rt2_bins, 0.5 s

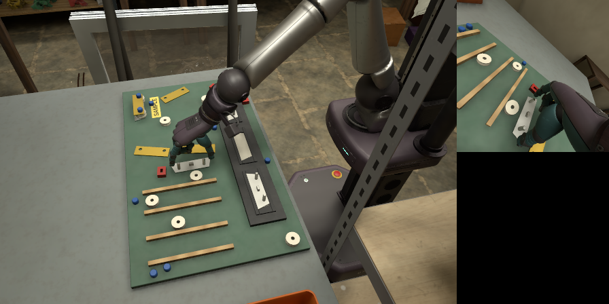R 613 77 48, 0 0 -100, 100 2 0, 61, tips 14 -5 124, 15 98 125, 6 43 74, -10 40 66, -22 39 59. Base. Camera 655 669 737, -15 -65 -75, -97 23 1

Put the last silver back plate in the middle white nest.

0 128 128 123 128 128 128 96 128 130 128 128 126 128 128 128 128 128 128 128 128 128 128 128 128 128
